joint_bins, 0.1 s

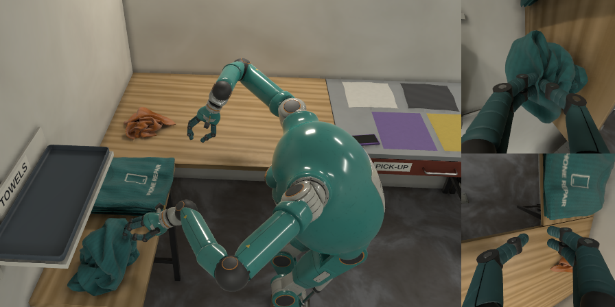R joints 105 79 -49 133 88 -97 79, 453 -191 997, 42 1 -91, 91 1 42, 29, tips 0 -24 146, 12 22 146, -12 22 146. L joints 84 76 -62 120 26 -65 81, 641 239 903, 85 0 -53, -53 0 -85, 0, tips 0 8 146, 12 -6 148, -12 -7 147. Torso joints 387. Base. Camera 255 1228 2074, 4 -77 -63, -100 -5 0

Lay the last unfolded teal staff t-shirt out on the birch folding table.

128 128 128 128 128 128 128 59 128 128 128 128 128 128 128 128 128 129 128 128 128 129 128 127 0 128 128 128 128 128 128 128 128 128 128 128 128 128
